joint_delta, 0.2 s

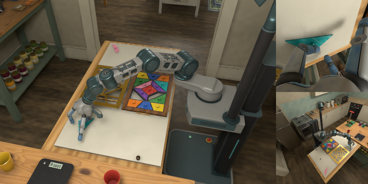R joints 14 -55 59 49 9 43 6, 738 351 900, 42 22 -88, 78 41 47, 25, tips 0 -22 157, 124 0 138, 0 22 157, -124 0 138. Torso joints 573. Base. Camera 242 1056 1894, 16 -70 -70, -98 -22 0

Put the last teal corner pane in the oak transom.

R578401471553507481516502t500498501i500500500m500500500r499500500 B500500500
